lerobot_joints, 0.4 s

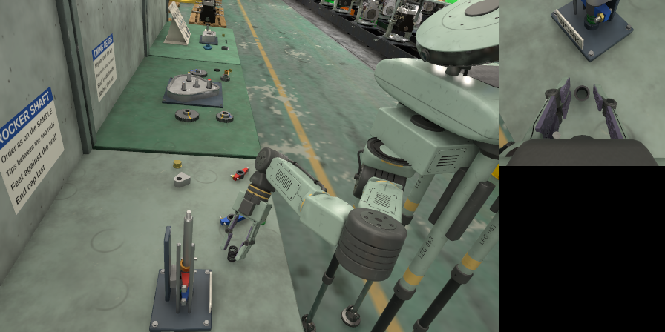R joints -51 104 91 143 -72 -101 -131, 607 -15 40, 44 37 -82, 64 -77 0, 40. Torso joints 606. Base. Camera 833 528 689, -33 -77 -55, -94 31 13
{"j1.pos": -50.8, "j2.pos": 104.4, "j3.pos": 91.3, "j4.pos": 143.3, "j5.pos": -71.7, "j6.pos": -101.3, "j7.pos": -131.5, "grip.pos": 33, "t1.pos": 606.0, "forward.pos": 0.0, "left.pos": 0.0, "turn_left.pos": 0.0}

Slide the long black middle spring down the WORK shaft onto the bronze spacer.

{"j1.pos": -50.7, "j2.pos": 104.1, "j3.pos": 91.8, "j4.pos": 143.3, "j5.pos": -71.2, "j6.pos": -101.2, "j7.pos": -131.6, "grip.pos": 0, "t1.pos": 606.0, "forward.pos": 0.0, "left.pos": 0.0, "turn_left.pos": 0.0}
